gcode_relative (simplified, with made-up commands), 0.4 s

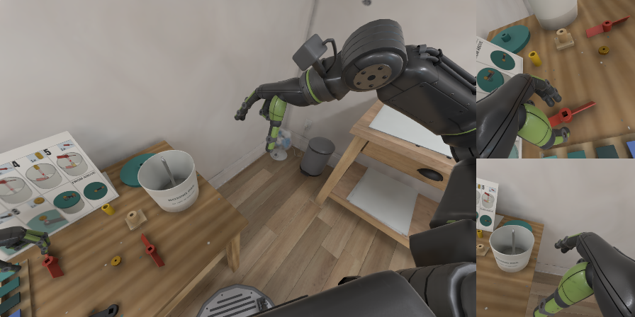R 393 -134 396, 0 39 -92, 95 28 12, 96, tips 15 -12 123, 24 105 124, 6 106 125, -10 40 66, -22 39 59. L 382 536 69, -28 -13 -95, -64 77 8, 43, tips 15 -18 125, 24 -76 125, 6 -76 125, -10 -40 66, -21 -39 60. Base. Camera 100 -19 622, 68 -18 -71, -25 -97 0

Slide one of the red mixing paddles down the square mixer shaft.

T2 G91 G1 X-0.3 Y-10.5 Z-38.2 A0.4 B-0.1 C-0.5 S37.9
T2 M100 (thumb) -0.2 -5.9 -1.0
T2 M100 (index) -1.0 2.2 0.0
T2 M100 (middle) 0.0 3.2 -1.0
